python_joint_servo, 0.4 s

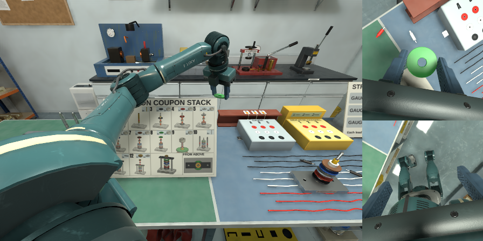R joints 132 30 -81 93 -48 115 -104, 335 -110 449, 0 0 -100, 0 -100 0, 110. L joints 89 46 -67 73 -107 91 23, 617 338 249, 38 0 -93, -1 -100 -1, 49. Torso joints 394. Base. Head 44 34. Camera 93 62 501, 60 57 -56, 69 -72 0
right.servo_j([2.312, 0.518, -1.416, 1.617, -0.841, 2.001, -1.823])
right.gripper.move(0.110)
left.servo_j([1.561, 0.810, -1.173, 1.280, -1.862, 1.592, 0.407])
left.gripper.move(0.049)
torso.move(0.394)
base.move(0.000, 0.000, 0.000)
head.move(0.766, 0.595)

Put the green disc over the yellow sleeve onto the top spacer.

left.servo_j([1.553, 0.620, -1.189, 1.226, -1.876, 1.529, 0.373])
left.gripper.move(0.041)
